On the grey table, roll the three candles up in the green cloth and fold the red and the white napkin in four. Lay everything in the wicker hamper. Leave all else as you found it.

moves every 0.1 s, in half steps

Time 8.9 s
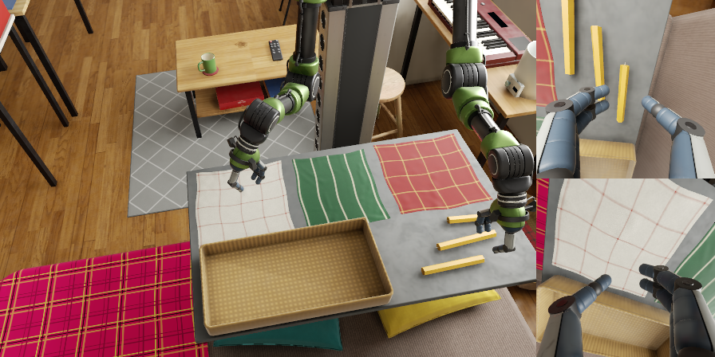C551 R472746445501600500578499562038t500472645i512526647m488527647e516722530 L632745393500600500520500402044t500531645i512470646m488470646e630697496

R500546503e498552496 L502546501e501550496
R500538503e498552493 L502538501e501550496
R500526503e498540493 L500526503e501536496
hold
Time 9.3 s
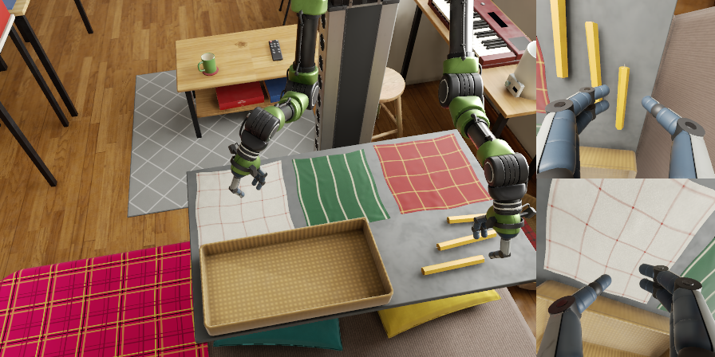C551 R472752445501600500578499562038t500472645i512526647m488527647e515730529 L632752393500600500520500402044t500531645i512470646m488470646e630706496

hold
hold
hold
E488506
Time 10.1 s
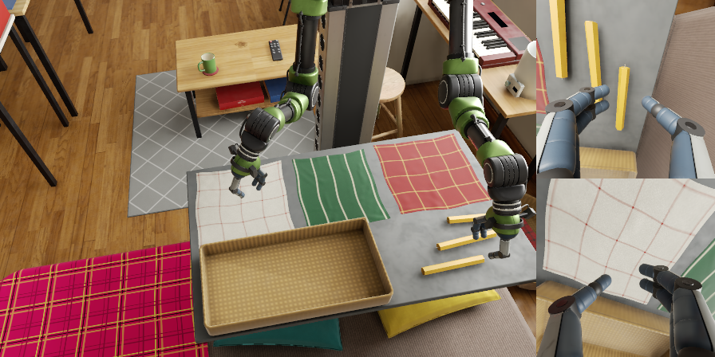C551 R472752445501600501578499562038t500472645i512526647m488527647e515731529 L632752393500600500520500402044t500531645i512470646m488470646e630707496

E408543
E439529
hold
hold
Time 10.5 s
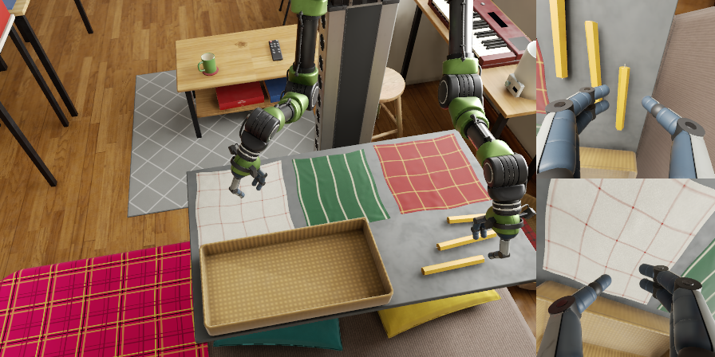C551 R472752445501600501578499562038t500472645i512527647m488527647e515731529 L632752393500600500520500402044t500531645i512470646m488470646e630707496

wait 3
R502498502
L498500502t500497500i500503500m500503500
L478506501t500495499
L454518499t500498500
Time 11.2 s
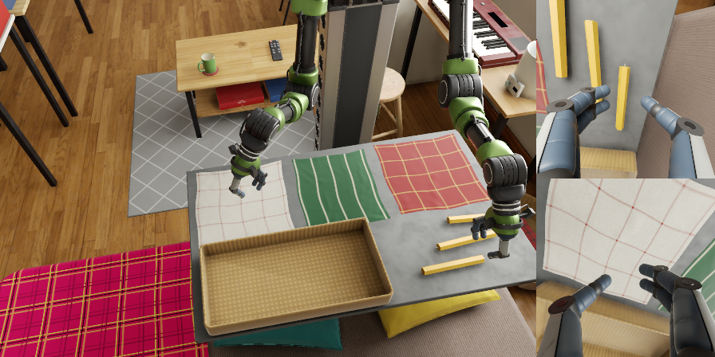C551 R472752445501600501578499562038t500472645i512526647m488527647e515731529 L632752393500600500520500402042t500530645i512471646m488471646e629707496

L432534497t500495499i500504499m500504499
L423550498t500501500i500501500m500501500
L438570498
L460586500498500500500
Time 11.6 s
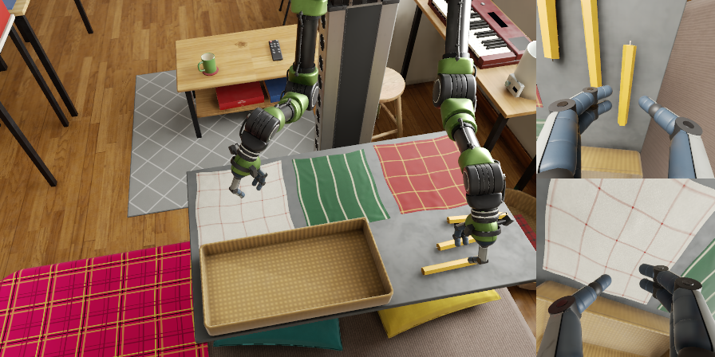C551 R472752445501600501578499562038t500472645i512526647m488527647e515731529 L620760392500600501520501402037t500527645i512474646m488474646e624706495

L482588501
L495578503
L499558504
L501542504
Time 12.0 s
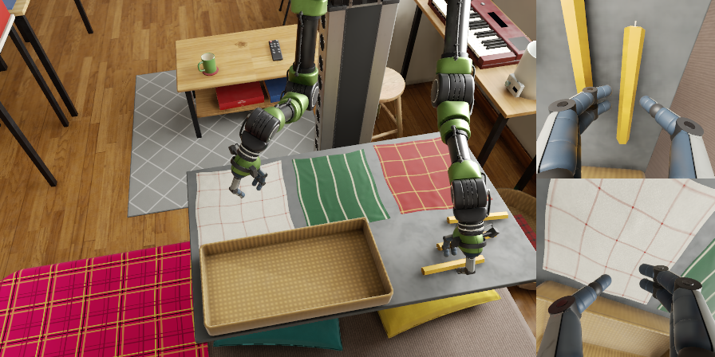C551 R472752445501600501578499562038t500472645i512526647m488527647e515731529 L618774392500600500520500402038t500528645i512473646m488473646e623705494

L502522502
L502510502
hold
hold
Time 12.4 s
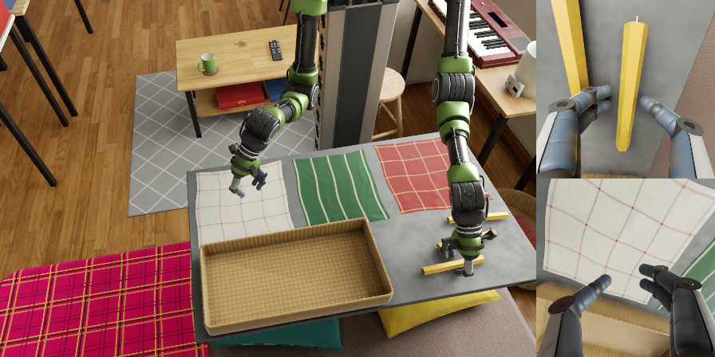C551 R472752445501600500578499562038t500472645i512526647m488527647e515731529 L617776392500600500520500402038t500528645i512473646m488473646e623704494

hold
L502504502t500496500i500504500m500504500
L501502504
hold
Lt500496500i500504500m500504500
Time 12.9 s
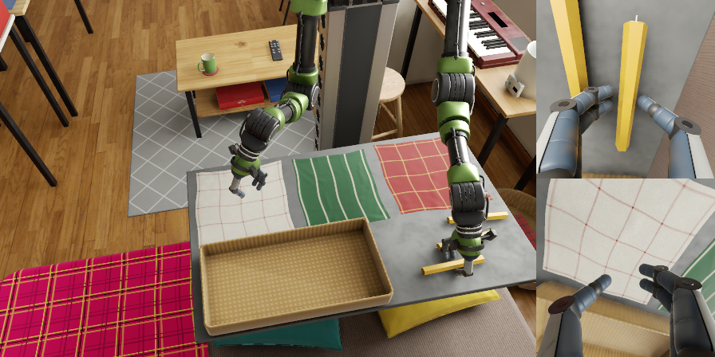C551 R472753445501600501578499562038t500472645i512526647m488527647e515731529 L617776391500600500520500402033t500525645i512475646m488475646e623704494

Li500504500m500504500
Lt500496500
Lt500496500i500504500m500504500
Li500504500m500504500
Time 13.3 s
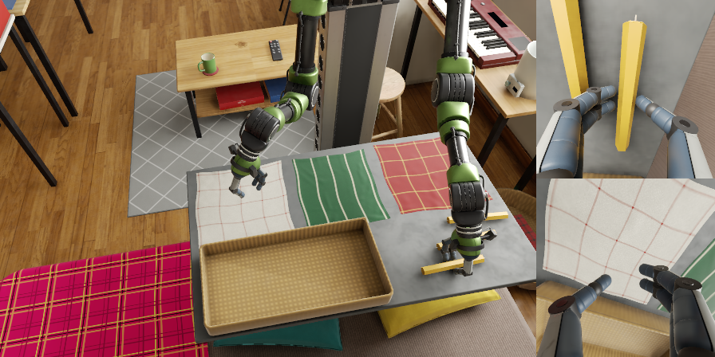C551 R472752445501600500578499562038t500472645i512526647m488527647e515731529 L617776391500600500520500402026t500522645i512479646m488479646e623704494

Lt500496500i500504500m500504500
Lt500496500i500504500m500504500
Lt500501500i500504500m500504500
Lt500498500i500501500m500501500
L503494505t500494498i500504499m500504499
L504482503t500489496i500506498m500506498
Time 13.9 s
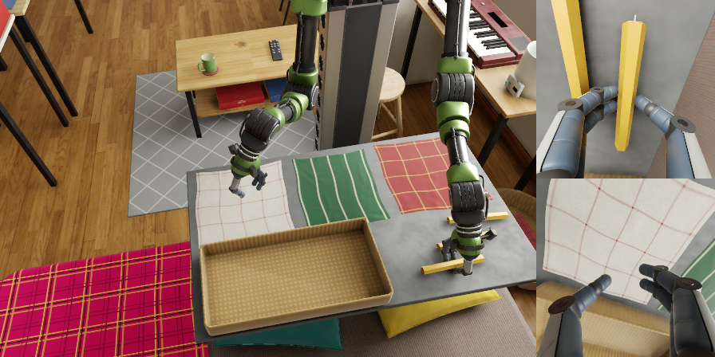C551 R472752445501600500578499562038t500472645i512526647m488527647e515731529 L617776392500600500520500402021t500520645i512482647m488482647e623705494

L504464503
L502450500t500489496i500508497m500508497
L499458504t500490497
L499476504t500491497
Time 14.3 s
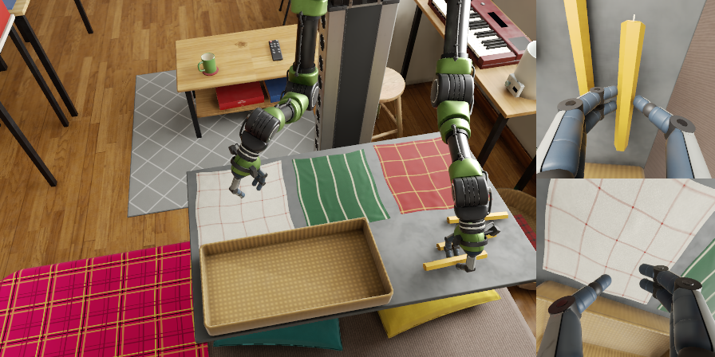C551 R472752445501600501578499562038t500472645i512526647m488527647e515731529 L618770392500600500520500402019t500518644i512482646m488482646e623706495

hold
L502498502
hold
hold
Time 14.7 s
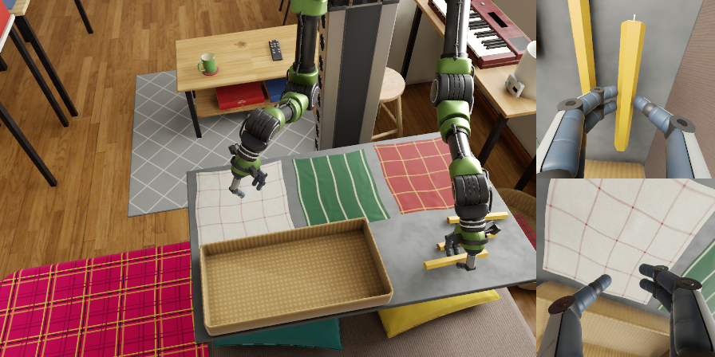C551 R472752445501600501578499562038t500472645i512526647m488527647e515731529 L618769392500600500520500402019t500519645i512482646m488482646e623706495

hold
hold
L503496505
hold
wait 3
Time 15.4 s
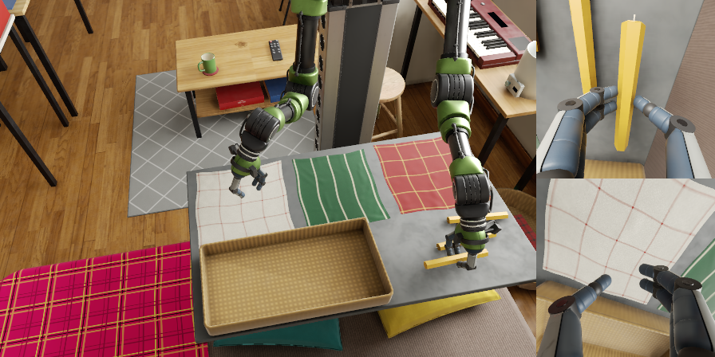C551 R472752445501600501578499562038t500472645i512526647m488527647e515731529 L618769392500600500520500402019t500519645i512482646m488482646e623706496

L495470507
L485444516
L459428540
L431436566
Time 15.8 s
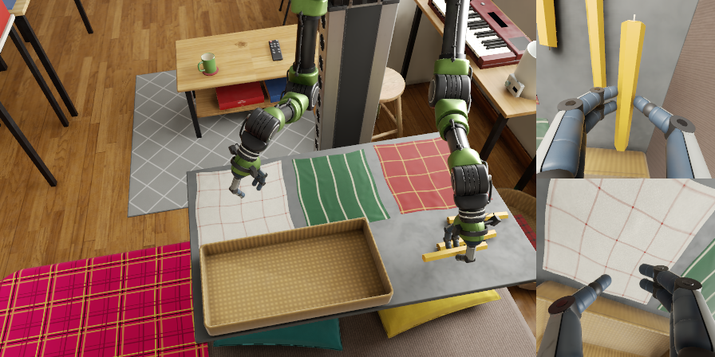C551 R472753445501600501578499562038t500472645i512526647m488527647e515731529 L614760395500600499520499402019t500519645i512482646m488482646e622708498

L406458587
L396478597502502500500
L391492602
L391498602502504500500
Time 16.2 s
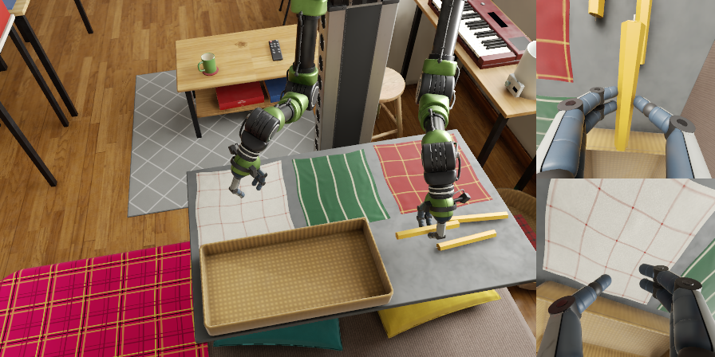C551 R472753445501600501578499562038t500472645i512526647m488527647e515731529 L597757411500600500519500402019t500519645i512482646m488482646e617716509

L389500602
L389500602502504500500
L389500604502504500500
L391498602500504500500
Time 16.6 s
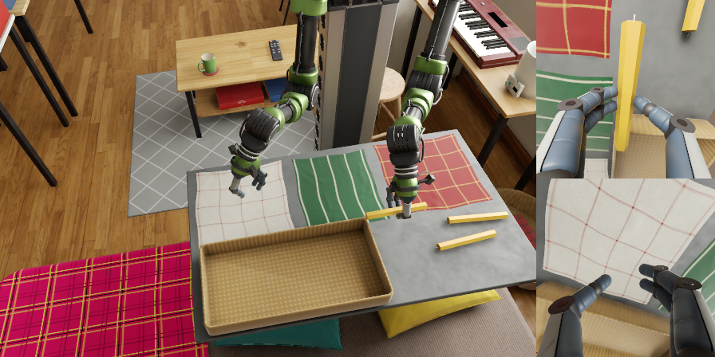C551 R472753445501600501578499562038t500472645i512526647m488527647e515731529 L578757428500600500517500401019t500519645i512482646m488482646e612721520

L391498602500504500500
L391498602500504500500
L391500602502504500500
L393508601
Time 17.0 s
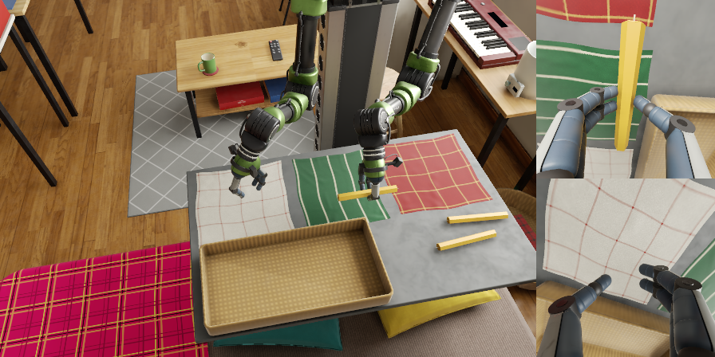C551 R472753445501600501578499562038t500472645i512526647m488527647e515731529 L560757444500600499515499401019t500519645i512482646m488482646e607724528

L401534592
L417562580
L443580556
L469580532
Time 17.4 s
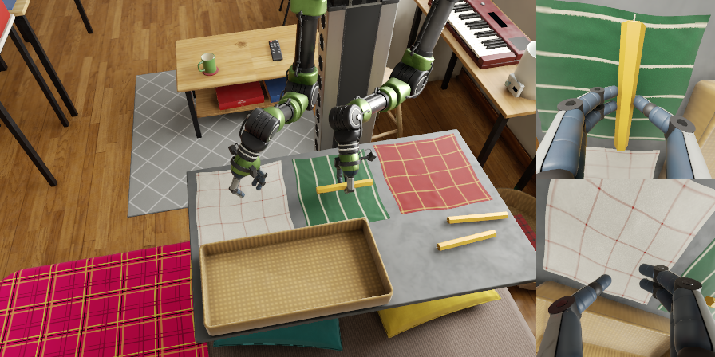C551 R472753445501600501578499562038t500472645i512526647m488527647e515731529 L546767457501600500515500401019t500519645i512482646m488482646e604724534

L488566514
L499550506500502502500t500493498i500506498m500506498
L501530504t500498499i500502499m500502499
Lt500501500i500499500m500499500
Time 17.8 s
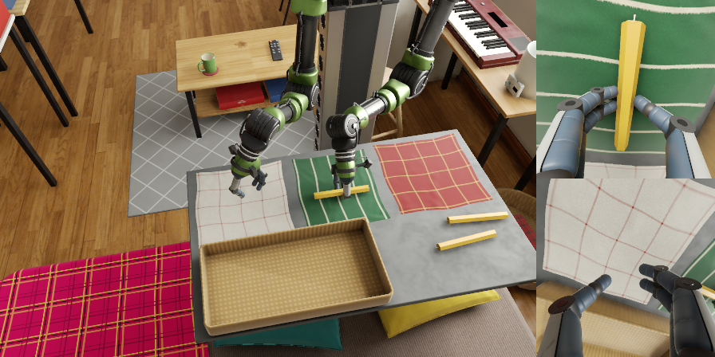C551 R472753445501600501578499562038t500472645i512526647m488527647e515731529 L545775457500600500514500401020t500519645i512482646m488482646e604725535

Lt500502500i500498500m500498500
Lt500503500i500497500m500497500
Li500497500m500497500
hold
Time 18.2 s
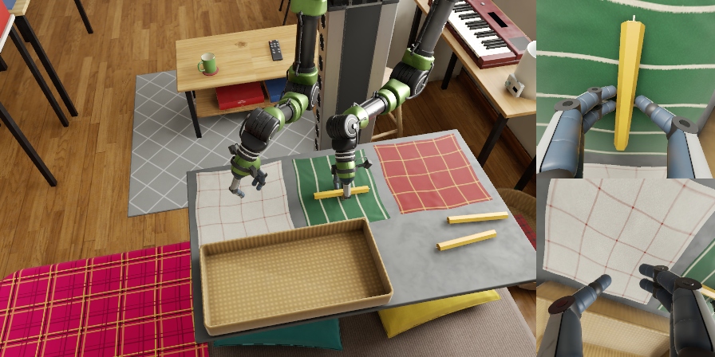C551 R472753445501600501578499562038t500472645i512526647m488527647e515731529 L545775458500600500514500401027t500522645i512479646m488479646e605725536

Li500498500m500498500
Lt500501500m500498500
Lt500502500i500499500
Li500499500
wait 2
L502468500
L504438499
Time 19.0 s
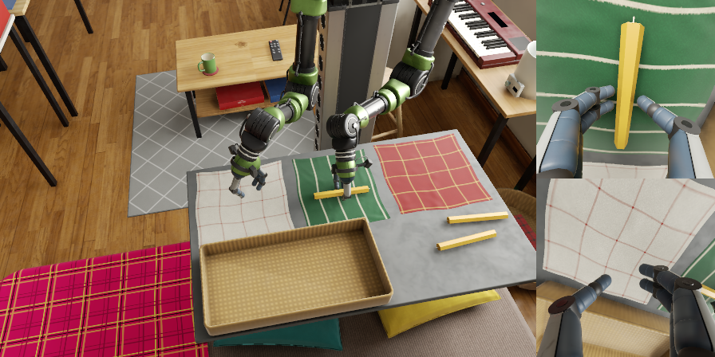C551 R472753445501600501578499562038t500472645i512526647m488527647e515731529 L545773458500600500514500401031t500524645i512477646m488477646e605725536

L520402491
L542392480t500505500i500495500m500495500
L579412464500498500500t500507500i500493500m500493500
L607446450500496500500m500494500
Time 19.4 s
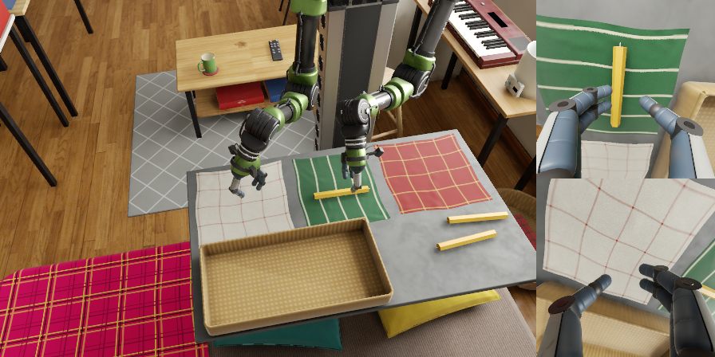C551 R472753445501600500578499562038t500472645i512526647m488527647e515731529 L553757453500600500514500401040t500529645i512472646m488472646e605725534

L629478441
L635494436500496498500
L637500436500494498500
L635502436
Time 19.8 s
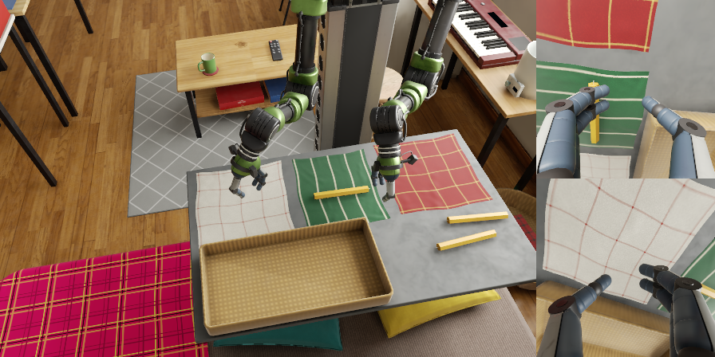C551 R472752445501600501578499562038t500472645i512526647m488527647e515731529 L575756443500600500517500401044t500531645i512470646m488470646e613726532

L637502436500494500500
L638502434498494500500
L638502434498494500500
L638502434498494500500
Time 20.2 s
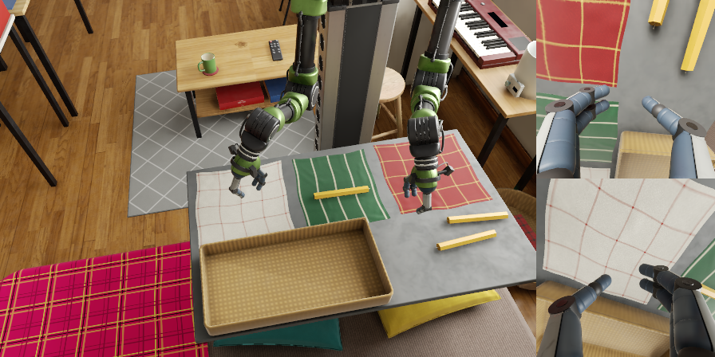C551 R472753445501600500578499562038t500472645i512526647m488527647e515731529 L598757431500600500520500402044t500531645i512470646m488470646e619726528

L637500436
L637500436498494500500
L637502436
L633502436498494498500
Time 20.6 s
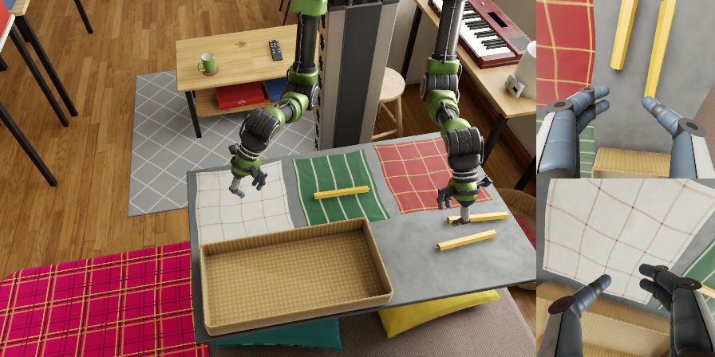C551 R472752445501600500578499562038t500472645i512526647m488527647e515731529 L621757420500600500523500403044t500531645i512470646m488470646e625724522

L620502444
L598500455500496500500
L563498473
L530498488
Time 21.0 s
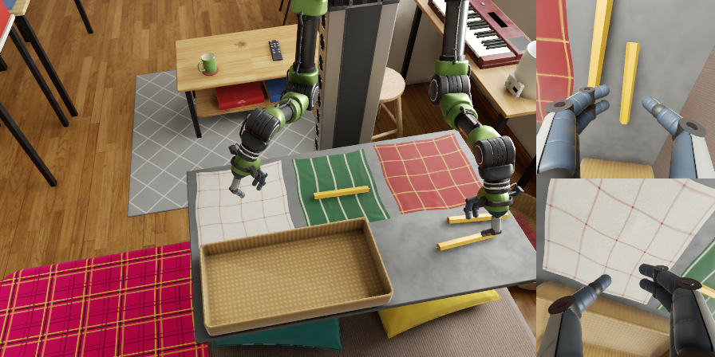C551 R472752445501600501578499562038t500472645i512526647m488527647e515731529 L636758413499600501525501403044t500531645i512470646m488470646e630720515

hold
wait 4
L500500502
hold
hold
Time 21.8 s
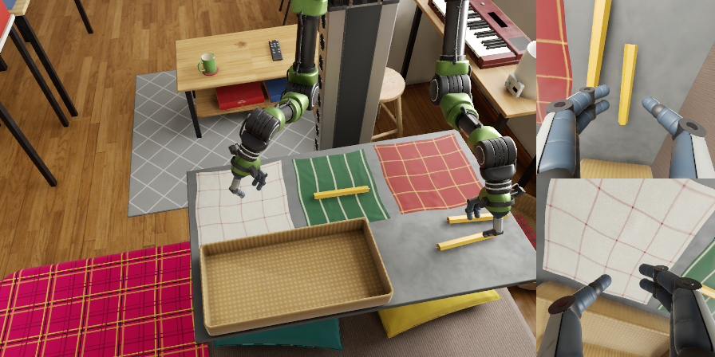C551 R472752445501600501578499562038t500472645i512526647m488527647e515731529 L636758413500600500525500403044t500531645i512470646m488470646e631720514

L492516501
L484536498
L478558497
L478570497498502500500
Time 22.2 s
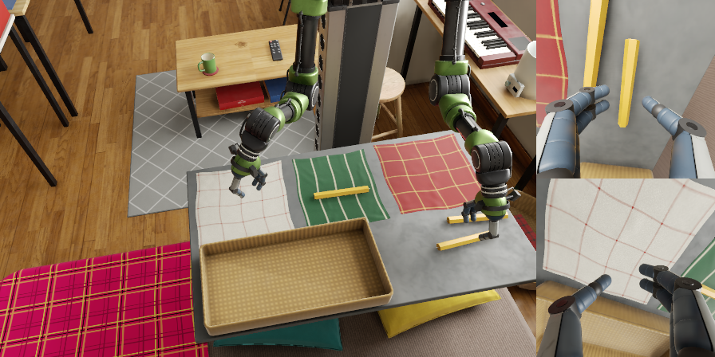C551 R472752445501600500578499562038t500472645i512526647m488527647e515731529 L635761412500600500525500403044t500531645i512470646m488470646e630720514

L486568500
L492560501
L498544502
L500532502500500500500
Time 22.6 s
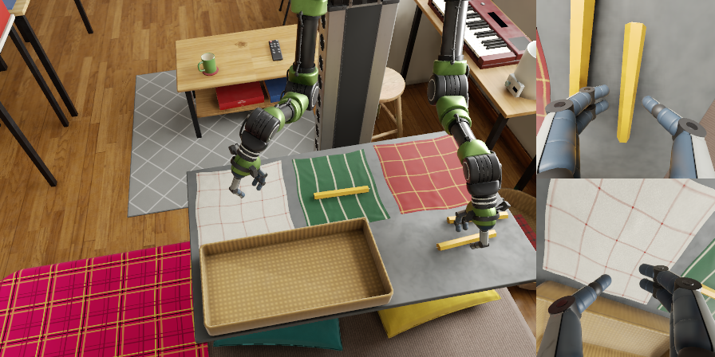C551 R472752445501600501578499562038t500472645i512526647m488527647e515731529 L632773412500600500524500403044t500531645i512470646m488470646e629721515

L500518502
L500508502
hold
Lt500497500i500504500m500504500
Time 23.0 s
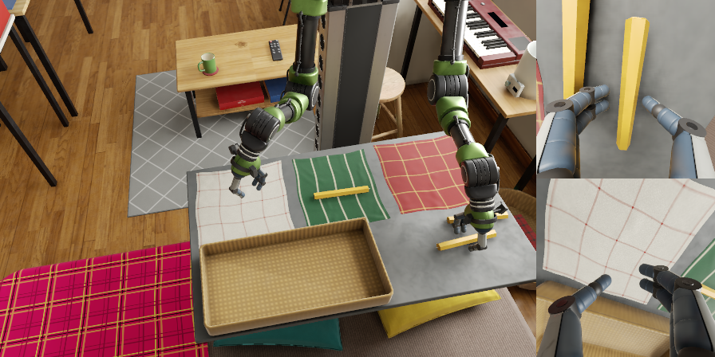C551 R472752445501600501578499562038t500472645i512526647m488527647e515731529 L632776412500600500524500403044t500531645i512470646m488470646e629721515

Lt500496500i500505500m500505500
L502500502
Lt500496500i500505500m500505500
Lt500496500i500505500m500505500
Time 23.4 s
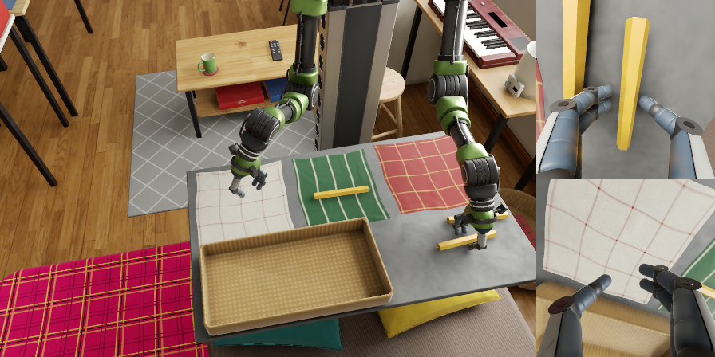C551 R472752445501600501578499562038t500472645i512526647m488527647e515731529 L632776412500600500524500403035t500527645i512475646m488475646e629721515

hold
Lt500496500i500504500m500504500
Lt500496500i500504500m500504500
Li500504500m500504500
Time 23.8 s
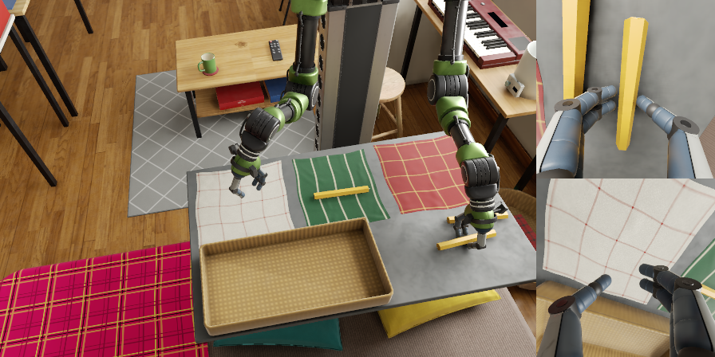C551 R472752445501600501578499562038t500472645i512526647m488527647e515731529 L632776412500600500524500403026t500523645i512480646m488480646e629721515

Lt500496500i500504500m500504500
Lt500496500i500504500m500504500
Li500504500m500504500
Lt500501500i500500501m500500501
Lt500497499i500503499m500503499
Lt500492497i500506498m500505498
Lt500489496i500507497m500507497
hold
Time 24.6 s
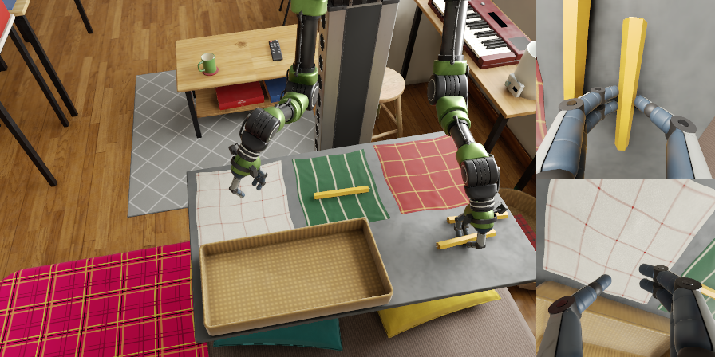C551 R472752445501600501578499562038t500472645i512526647m488527647e515731529 L632776412500600500524500403020t500520645i512483646m488483646e629721515

Lt500490497i500508498m500508498
Li500508498
hold
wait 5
L500492500
